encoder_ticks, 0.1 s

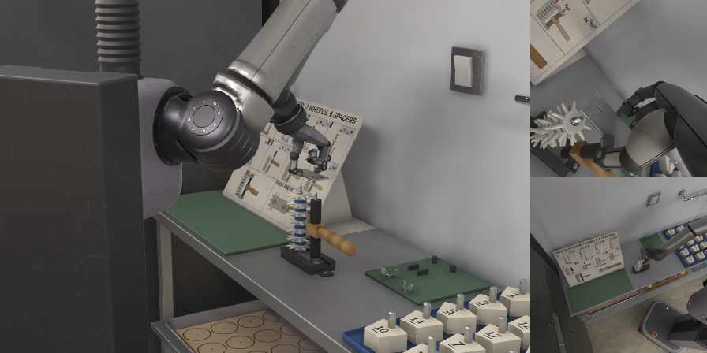R joints 145 22 29 121 85 55 -63, 473 -132 184, -3 -1 -100, 83 -56 -2, 17, tips 15 18 91, 15 58 92, 5 38 53, -9 36 47. Torso joints 779. Base. Camera -939 -747 593, 86 44 -26, 45 -89 0
3699,2294,2373,3429,3018,2677,1333,17,15,18,91,15,58,92,5,38,53,-9,36,47,779,0,0,2048

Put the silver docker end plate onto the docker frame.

3670,2287,2362,3442,2967,2656,1391,2,15,28,88,16,47,88,5,38,53,-9,36,48,779,0,0,2048
